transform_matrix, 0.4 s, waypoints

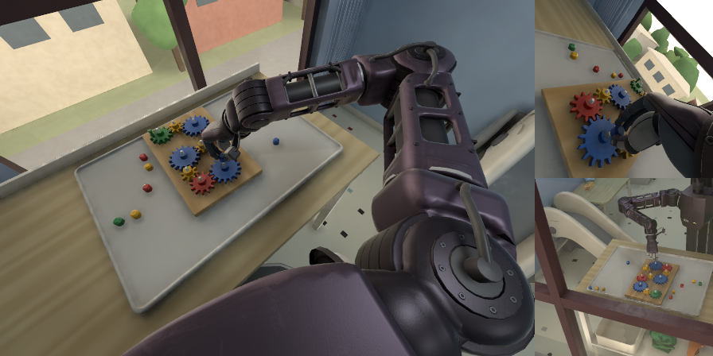R 440 -50 95, 0 0 -100, 75 66 0, 14, tips 13 24 105, 20 50 106, 5 50 106, -8 34 49, -18 34 44. Base. Camera 113 -29 493, 47 -21 -86, -41 -91 0
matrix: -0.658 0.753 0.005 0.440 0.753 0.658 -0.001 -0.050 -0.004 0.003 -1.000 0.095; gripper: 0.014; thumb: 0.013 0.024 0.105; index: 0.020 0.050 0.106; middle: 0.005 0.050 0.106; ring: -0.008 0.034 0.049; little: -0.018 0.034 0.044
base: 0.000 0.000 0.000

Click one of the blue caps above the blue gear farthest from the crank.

matrix: -0.661 0.750 0.005 0.440 0.750 0.661 0.000 -0.047 -0.003 0.003 -1.000 0.091; gripper: 0.000; thumb: 0.014 0.033 0.103; index: 0.019 0.046 0.104; middle: 0.005 0.046 0.104; ring: -0.009 0.035 0.048
